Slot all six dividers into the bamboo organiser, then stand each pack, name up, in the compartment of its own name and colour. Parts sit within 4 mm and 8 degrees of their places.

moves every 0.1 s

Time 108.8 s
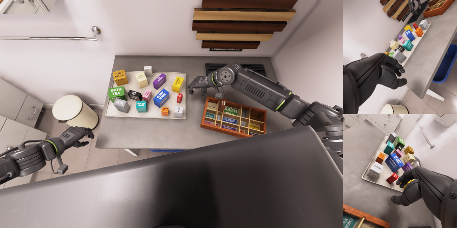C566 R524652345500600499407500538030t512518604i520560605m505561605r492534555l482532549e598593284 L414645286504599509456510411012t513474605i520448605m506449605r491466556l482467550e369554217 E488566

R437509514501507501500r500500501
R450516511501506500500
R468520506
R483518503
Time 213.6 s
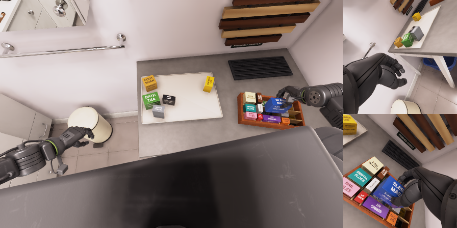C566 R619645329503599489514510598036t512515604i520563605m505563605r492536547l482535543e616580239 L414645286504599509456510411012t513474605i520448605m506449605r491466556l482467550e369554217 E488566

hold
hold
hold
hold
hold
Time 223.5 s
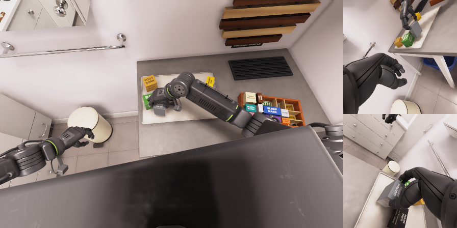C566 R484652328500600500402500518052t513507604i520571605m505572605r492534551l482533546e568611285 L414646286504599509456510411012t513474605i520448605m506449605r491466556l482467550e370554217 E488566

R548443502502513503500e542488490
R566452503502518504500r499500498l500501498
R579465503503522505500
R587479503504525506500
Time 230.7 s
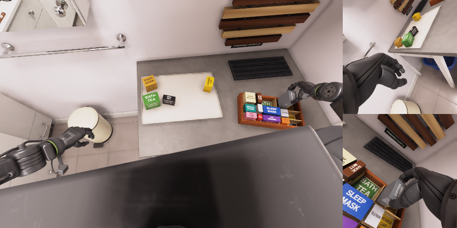C566 R638648340501600499515501599052t513507605i520571605m505571605r492536547l482535543e617578249 L414646286504599509456510411012t513474605i520448605m506449605r491466556l482467550e369555217 E488566

R499492499
hold
hold
hold
hold
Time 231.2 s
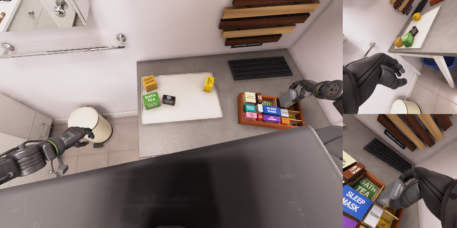C566 R637646339501600499515501599052t513507605i520571605m505571605r492536547l482535543e618577249 L414646286504599509456510411012t513474605i520448605m506449605r491466556l482467550e369555217 E488566

hold
R499500499501500498500
R497500498502499495500
R494502497503499492500
R493503497504499490500
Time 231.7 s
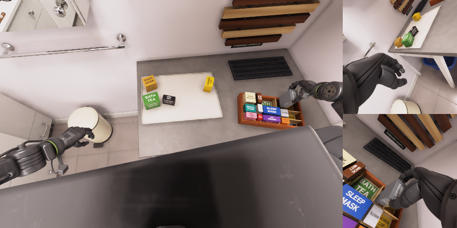C566 R637646339504600500515499599052t513507605i520571605m505571605r492536547l482535543e617578247 L414646286504599509456510411012t513474605i520448605m506449605r491466556l482467550e369555217 E488566

R493503497504499491500e496508490
R495504498e497506494
R497505499e498504498
R499507499e499503501
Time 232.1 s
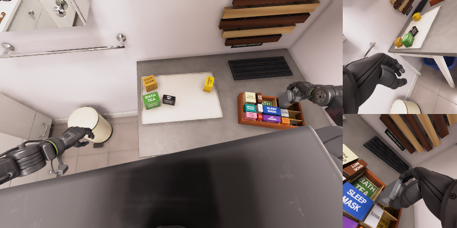C566 R635648339513599504513494599052t513507605i520571605m505571605r492536547l482535543e616580245 L414646286504599509456510411012t513474605i520448605m506449605r491466556l482467550e369555217 E488566

R500506499e499503502
R500504499e499502501
R500502499e499501501
R499502499e499501500
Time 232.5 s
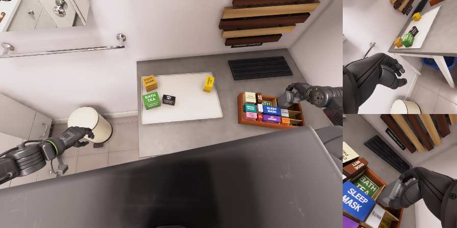C566 R635649339513599504513494599052t513507605i520571605m505571605r492536547l482535543e616581245 L414646286504599509456510411012t513474605i520448605m506449605r491466556l482467550e369554217 E488566

R498501498e499501499
R497501497e499502498
R496500497e499502497
R497501497e499502498
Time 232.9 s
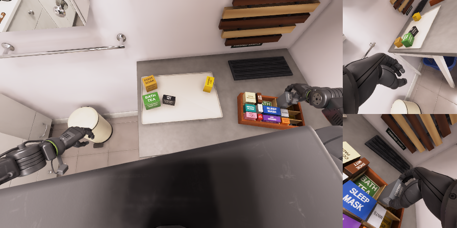C566 R635650338513599504513494599052t513507605i520571605m505571605r492536547l482535543e615581245 L414646286504599509456510411012t513474605i520448605m506449605r491466556l482467550e369555217 E488566

R498503498e499502500
R500505499499500501500e500500503
R502507500499501502500e501498506
R500499499500500500500e500500499
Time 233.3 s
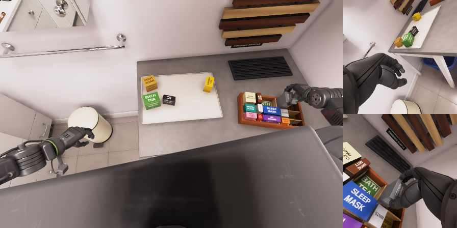C566 R635651339512599504513495599052t512507605i520571605m505572605r492536547l482535543e616582246 L414646286504599510456510411012t513474605i520448605m506449605r491466556l482467550e369555217 E488566

R499499498
R499498497
hold
hold
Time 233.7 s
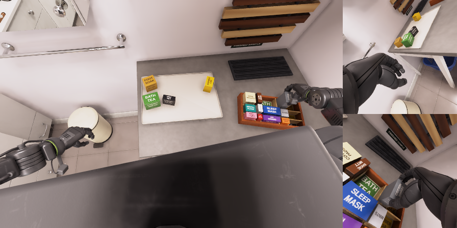C566 R634650338513599504513494599052t513507605i520572605m505572605r492536547l482535543e615582245 L414646286504599509456510411012t513474605i520448605m506449605r491466556l482467550e369555217 E488566

hold
hold
R499497499
R499493499
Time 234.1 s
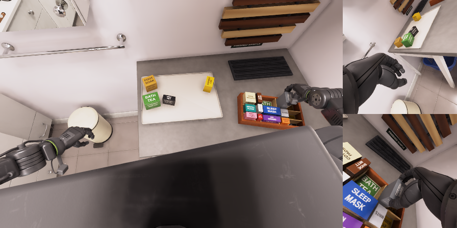C566 R634650338513599504513494599052t513507605i520571605m505571605r492536547l482535543e615582245 L414646286504599509456510411012t513474605i520448605m506449605r491466556l482467550e369555217 E488566

R499490499
R500489499
R500492499
R500495499
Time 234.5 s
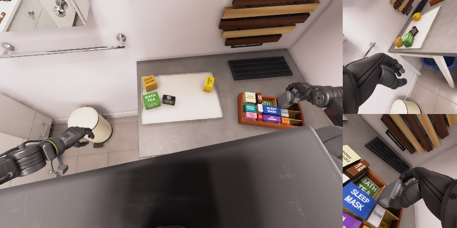C566 R634647338513599504513494599052t513507605i520571605m505571605r492536547l482535543e616581244 L414646286504599509456510411012t513474605i520448605m506449605r491466556l482467550e369555217 E488566

hold
hold
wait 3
R501500500501501499500
R503500501502501499500
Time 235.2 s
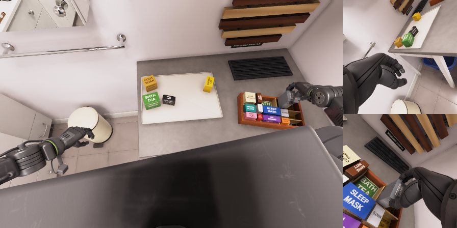C566 R634647338513599504514494599052t513507605i520571605m505571605r492536547l482535543e616581244 L414646286504599509456510411012t513474605i520448605m506449605r491466556l482467550e369555217 E488566

R504501501503501498500
R503503501503500499500
R502505500502500499500
R500506500
